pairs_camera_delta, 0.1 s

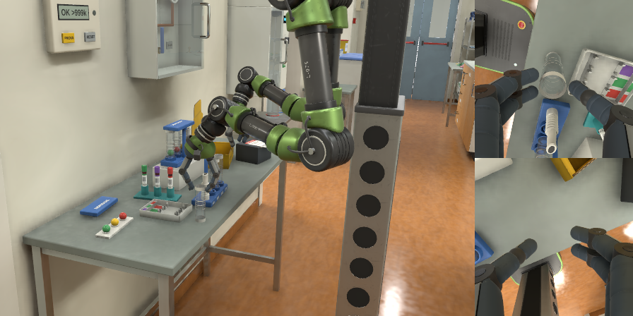R 0 -65 1808, -1 91 41, 60 -32 73, 39, tips 0 -28 145, 12 27 146, -12 27 146. L -110 81 1410, -3 96 29, -99 -6 11, 35, tips 0 26 146, 12 -25 147, -12 -26 146. Base. Camera 593, 3 -96 -28

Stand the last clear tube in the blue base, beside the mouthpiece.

R: position x=+0 y=+0 z=+0 grip=-1 thumb thumb_x=+0 thumb_y=+1 thumb_z=+0 index index_x=+0 index_y=+0 index_z=+0 middle middle_x=+0 middle_y=+0 middle_z=+0 | L: position x=-1 y=+3 z=+1 grip=-9 thumb thumb_x=+0 thumb_y=-5 thumb_z=+0 index index_x=+0 index_y=+5 index_z=+0 middle middle_x=+0 middle_y=+5 middle_z=+0 | base forward=+0 left=+0 turn_left=+0.0
